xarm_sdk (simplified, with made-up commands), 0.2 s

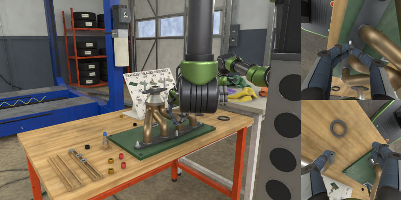R 402 -366 131, 0 0 -100, -77 64 0, 100, tips 0 -59 145, 12 58 147, -12 58 146. L 378 -1 97, 4 -2 -100, 96 26 3, 7, tips 0 12 145, 12 -11 147, -12 -12 147. Base. Camera -311 693 453, 76 -60 -25, -62 -78 -1
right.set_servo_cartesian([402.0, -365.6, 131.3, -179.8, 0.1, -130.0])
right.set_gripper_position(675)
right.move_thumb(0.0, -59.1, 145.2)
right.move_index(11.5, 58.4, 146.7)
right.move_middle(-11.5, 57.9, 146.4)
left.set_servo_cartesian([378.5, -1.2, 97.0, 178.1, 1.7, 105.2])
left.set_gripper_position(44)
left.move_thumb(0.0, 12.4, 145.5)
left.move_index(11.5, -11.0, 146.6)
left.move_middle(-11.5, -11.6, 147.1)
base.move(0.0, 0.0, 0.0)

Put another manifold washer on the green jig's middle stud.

right.set_servo_cartesian([402.1, -365.4, 131.3, -179.8, 0.1, -130.0])
right.set_gripper_position(676)
right.move_thumb(0.0, -58.9, 145.2)
right.move_index(11.5, 59.2, 146.3)
right.move_middle(-11.5, 58.0, 146.3)
left.set_servo_cartesian([379.5, -1.6, 77.8, 178.1, 1.7, 105.2])
left.set_gripper_position(0)
left.move_thumb(0.0, 4.8, 142.6)
left.move_index(11.5, -5.4, 144.5)
left.move_middle(-11.5, -4.0, 144.1)
base.move(-0.1, 0.0, 0.0)
